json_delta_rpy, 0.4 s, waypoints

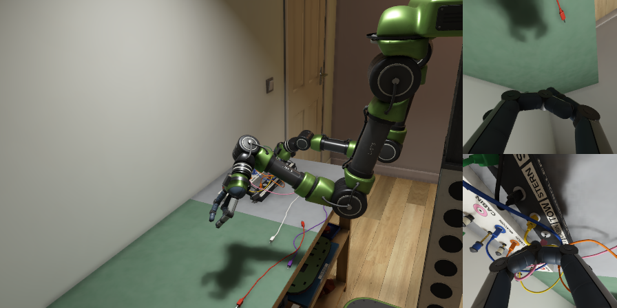R 630 -180 868, 42 27 -87, -87 40 -29, 0, tips 0 -7 146, 12 -22 98, -12 12 145. L 480 494 1039, 28 57 -77, -75 63 19, 0, tips 0 18 145, 12 21 97, -12 -20 147. Base. Camera -52 1223 1624, 50 -78 -39, -85 -52 -7

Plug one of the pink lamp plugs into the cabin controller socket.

{"right": {"position": {"x": 0.8, "y": 3.5, "z": -5.6}, "rotation": {"roll": -1.9, "pitch": -0.8, "yaw": 0.0}, "thumb": {"thumb_x": 0.0, "thumb_y": 12.3, "thumb_z": -5.8}, "index": {"index_x": 0.0, "index_y": 0.4, "index_z": -0.6}, "middle": {"middle_x": 0.0, "middle_y": -17.6, "middle_z": -7.5}}, "left": {"position": {"x": 0.1, "y": 0.0, "z": -0.1}, "thumb": {"thumb_x": 0.0, "thumb_y": 0.5, "thumb_z": 0.2}, "index": {"index_x": 0.0, "index_y": 0.0, "index_z": 0.7}, "middle": {"middle_x": 0.0, "middle_y": 0.1, "middle_z": 0.1}}, "base": {"forward": 0.0, "left": -0.2, "turn_left": 0.0}}
